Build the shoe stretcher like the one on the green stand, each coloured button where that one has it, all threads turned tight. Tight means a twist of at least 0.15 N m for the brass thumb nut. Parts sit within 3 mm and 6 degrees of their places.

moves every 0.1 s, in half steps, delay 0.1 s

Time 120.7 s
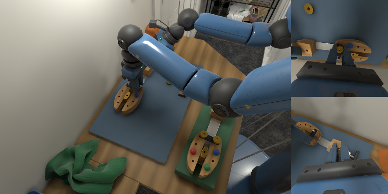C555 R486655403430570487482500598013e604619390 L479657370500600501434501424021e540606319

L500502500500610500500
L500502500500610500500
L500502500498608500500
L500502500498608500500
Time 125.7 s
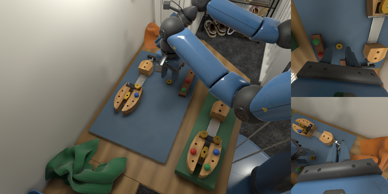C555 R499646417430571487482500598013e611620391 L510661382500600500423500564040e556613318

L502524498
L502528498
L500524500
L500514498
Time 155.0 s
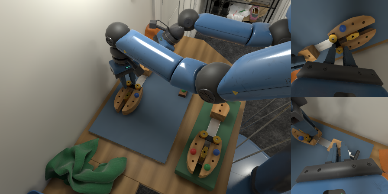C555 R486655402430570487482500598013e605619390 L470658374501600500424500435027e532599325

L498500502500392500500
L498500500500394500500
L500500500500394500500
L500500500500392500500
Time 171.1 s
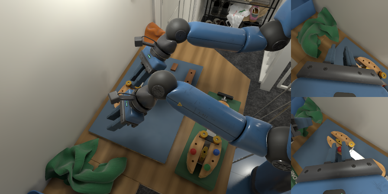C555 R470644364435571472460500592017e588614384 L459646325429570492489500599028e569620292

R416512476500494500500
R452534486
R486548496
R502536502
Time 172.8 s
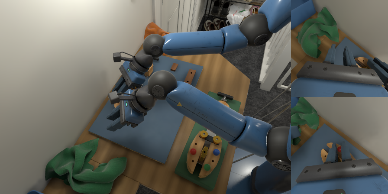C555 R458657361436571470458500591017e576608383 L459646325429570492489500599028e569620292

hold
hold
R500502500
hold
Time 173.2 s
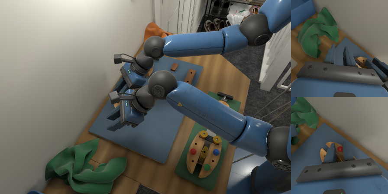C555 R459657361436571471459500591024e576608383 L459646325429570492489500599028e569620292

hold
hold
R500474500 L490500474
R506450500500498500511 L476500446
R532450502500496502500 L472498436
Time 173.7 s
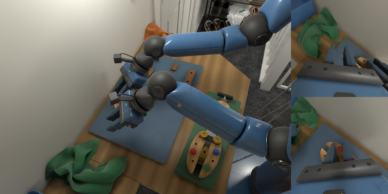C555 R459654361436571470459500591024e577609383 L457646321429570492489500599028e569620292

R564468506500494500500 L476498442
R590490510500492500500 L486498466
R604506512500492500500
R610514512500490500500 L502496500
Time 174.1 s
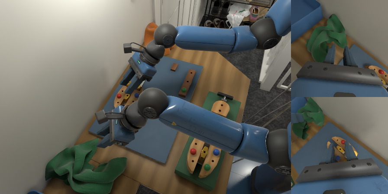C555 R474648362437571468454500589035e593616385 L452647311429570492489500599028e568620291

R610516512500490500500 L502498500
R608516512500490500500
R608516510500490500500
R608516510500490500500
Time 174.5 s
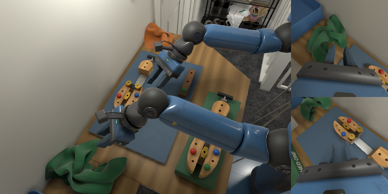C555 R498651365439570463448500585035e616621386 L452646312429570492489500599028e568620291

R604516510500490500500
R588514510500492500500
R566510508500494498500
R534506504
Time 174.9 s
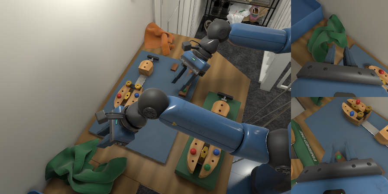C555 R519655367442570460443499582035e634620385 L453646311429570492489500599028e568620291

R510502500
hold
hold
hold
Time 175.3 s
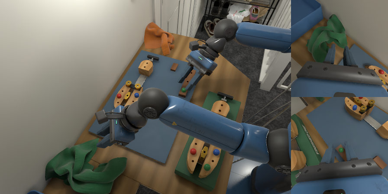C555 R521655367442571459442500582035e635620385 L452646311429570492489500599028e568620291

R500500500
R500508500
R500520500498500502500
R498528500
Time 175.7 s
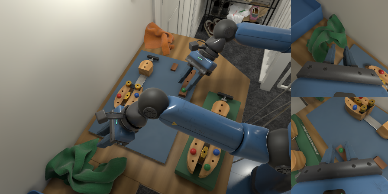C555 R521656367442571459442500581035e635620385 L453646311429570492489500599028e568620291

R500528500
R500520500
hold
R502502500
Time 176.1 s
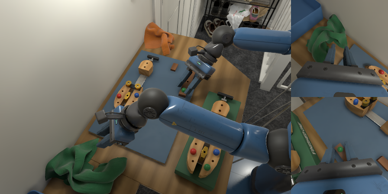C555 R521661367442570459442500582035e635620385 L452646311429570492489500599028e568620291

R502500500500500500478
R500500500
hold
hold
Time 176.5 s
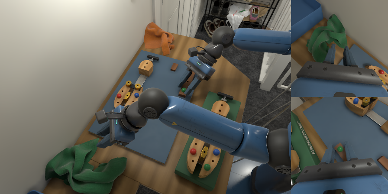C555 R521662367442570459442500582035e635620385 L452646311429570492489500599028e568620291

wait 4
R500500500500500500495
hold
hold
R500474500
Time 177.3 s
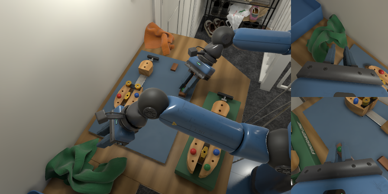C555 R521662367442570459442500582017e635620385 L452646311429570492489500599028e568620291

R494450498
R468450488500498500500
R438462478500494500500
R416476470500492500500
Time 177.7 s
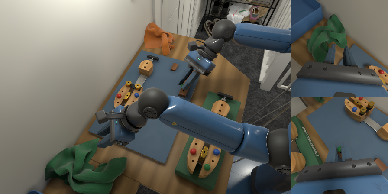C555 R516653366442570458441500581017e627621386 L453646311429570492489500599028e568620291

R404486466500492500500
R400492466500492500500
R402492466500492500490
R404490466500492500500
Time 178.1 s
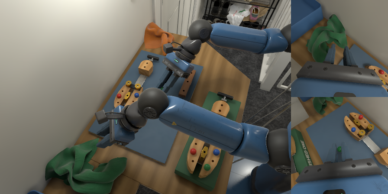C555 R495650358445570454436500577017e604619386 L452646311429570492489500599028e568620291

R404490464500490500500
R404490466500492500500
R412496470500492500500
R442514480
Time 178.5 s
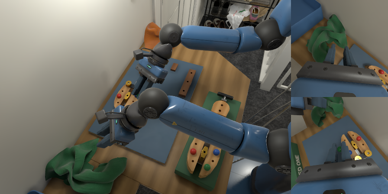C555 R474648351449570451431501572017e581611384 L453646311429570492489500599028e568620291

R472530490500498502500
R492524498
R500508502
hold
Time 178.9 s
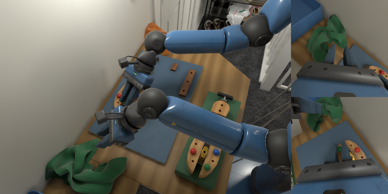C555 R468652349449570450430500571017e577609383 L452646311429570492489500599028e568620291

hold
R500506500
R500514502
R500514502
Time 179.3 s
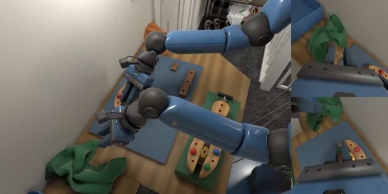C555 R468653349449570450430500571017e577609383 L452646311429570492489500599028e568620291

R500512500
hold
R502502500
hold
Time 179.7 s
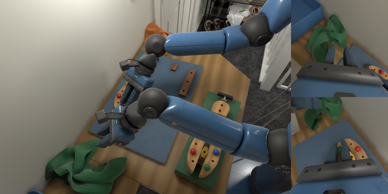C555 R468656349449570450430500571017e577609383 L452646311429570492489500599028e568620291

hold
R500506500
R500512500500500500510
R500508500500500500507
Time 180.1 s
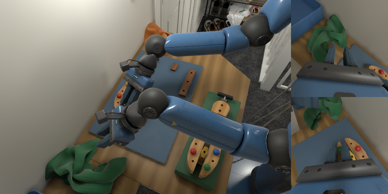C555 R468657349449570450430500571017e577609383 L452646311429570492489500599028e568620291

R500502500
hold
hold
hold
R504476500 L518484498500500500532
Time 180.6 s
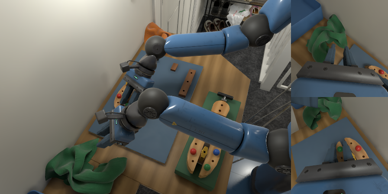C555 R468657349449570450430500571024e577609383 L452646311429570492489500599028e568620291

R510450502500500500536 L536466494
R536438508 L554450488
R568438514 L566438486
R584442518 L574434486
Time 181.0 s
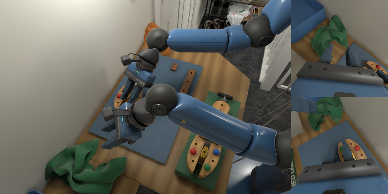C555 R473647350449570450430500571024e585613384 L461638310429570492489500599058e576621288

R584446518 L570436488
R570456516 L558448490
R552468512 L542462490
R526484506 L520480494
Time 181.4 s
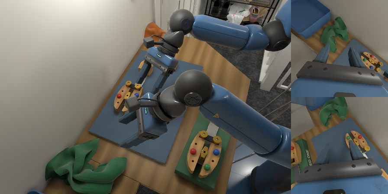C555 R490636354449570450430500571060e598618385 L476625307429570492489500599060e584621285

R506496502
hold
hold
hold
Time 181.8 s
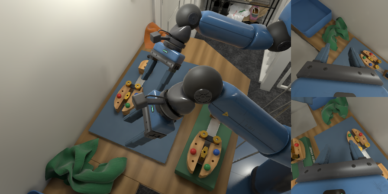C555 R492635354449570450430500571060e598618386 L477624306429570492489500599060e584621285

hold
R502498498
hold
hold
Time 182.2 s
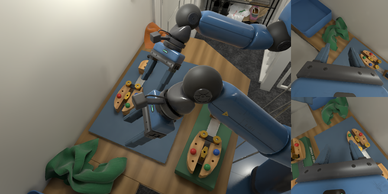C555 R492635354449570450430500571060e598618386 L477624307429570492489500599060e584621285

hold
hold
hold
hold
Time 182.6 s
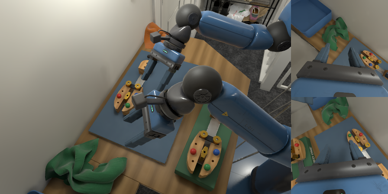C555 R492635354449570450430500571060e598618386 L477624307429570492489500599060e584621285

hold
hold
hold
hold
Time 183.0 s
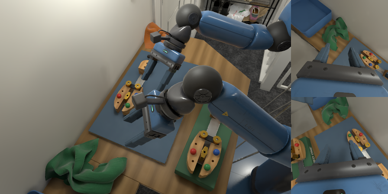C555 R492635354449570450430500571060e598618386 L477624307429570492489500599060e584621285

done
